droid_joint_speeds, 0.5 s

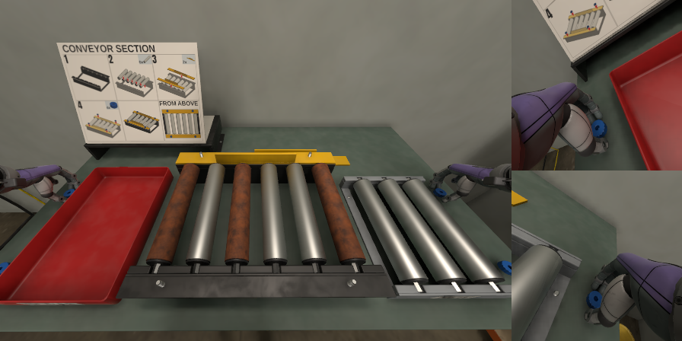R joints 95 85 -84 76 93 -33 0, 497 -577 15, -1 0 -100, 99 -17 -1, 35, tips 15 21 124, 23 71 125, 5 71 125, -10 42 60. L joints 97 85 -88 76 92 -32 1, 494 578 15, 0 0 -100, -99 -17 0, 34, tips 15 -22 124, 24 -71 125, 6 -70 125, -10 -41 59. Torso joints 369. Base. Head 0 47. Camera 184 0 448, 68 0 -73, 0 -100 0

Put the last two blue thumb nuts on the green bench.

[0.08, 0.06, 0.08, 0.09, -0.07, -0.16, 0.05, 0.60, 0.000, 0.005, 0.000, 0.000, -0.002, 0.000, 0.000, -0.001, -0.001, 0.000, -0.001, 0.008, 0.07, 0.07, 0.09, 0.09, -0.06, -0.16, 0.04, 0.61, 0.000, -0.002, 0.000, 0.000, 0.001, 0.000, 0.000, 0.000, 0.000, 0.000, 0.001, 0.007, 0.000, 0.000, 0.000, 0.000, 0.00, 0.00]
